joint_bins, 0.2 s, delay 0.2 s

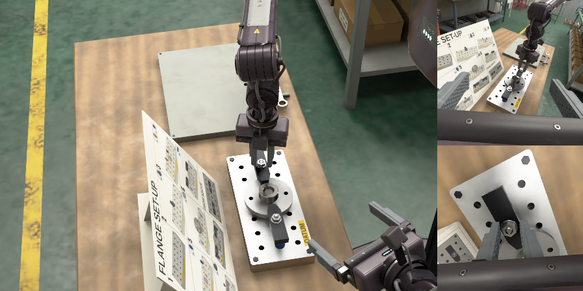R joints 84 37 -108 101 -70 -8 96, 441 -151 68, 0 0 -100, -84 55 0, 26. L joints 44 75 -37 90 -66 58 -140, 492 272 340, 11 -95 -28, -98 -15 13, 110. Torso joints 842. Base. Camera 901 826 1208, -24 -66 -71, -93 38 -4

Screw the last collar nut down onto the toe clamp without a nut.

137 125 117 130 135 133 43 60 129 128 128 128 127 128 129 255 126 128 128 128
